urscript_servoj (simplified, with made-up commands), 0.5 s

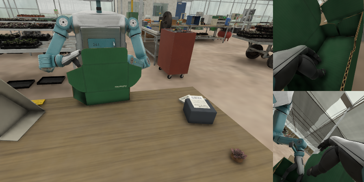R joints 31 28 -16 102 116 -62 -65, 465 -76 1025, 12 83 -55, 7 55 84, 79, tips 16 0 125, 21 94 126, 4 94 125. L joints 33 16 -36 105 27 -76 16, 490 47 837, -5 -13 -99, -87 49 -2, 29, tips 16 -27 123, 21 -71 125, 4 -70 124. Torso joints 291. Base. Camera 1249 -22 1287, -84 23 -49, 24 97 3
right: servoj([0.5347, 0.4891, -0.2744, 1.7727, 2.0202, -1.0859, -1.1292])
right: rq_move(44)
right: set_thumb([0.016, 0.000, 0.125])
right: set_index([0.021, 0.094, 0.126])
right: set_middle([0.004, 0.094, 0.125])
left: servoj([0.5752, 0.2740, -0.6310, 1.8351, 0.4790, -1.3289, 0.2778])
left: rq_move(179)
left: set_thumb([0.016, -0.027, 0.123])
left: set_index([0.021, -0.071, 0.125])
left: set_middle([0.004, -0.070, 0.124])
set_torso([0.291])
set_base([0.000, 0.000, 0.0000])

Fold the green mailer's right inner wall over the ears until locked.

right: servoj([0.4240, 0.6325, -0.0026, 1.8013, 2.1201, -1.1510, -1.2160])
right: rq_move(48)
right: set_middle([0.004, 0.093, 0.125])
left: servoj([0.5667, 0.2756, -0.6337, 1.8210, 0.4832, -1.3232, 0.2729])
left: rq_move(162)
left: set_thumb([0.015, -0.023, 0.124])
left: set_middle([0.004, -0.072, 0.125])
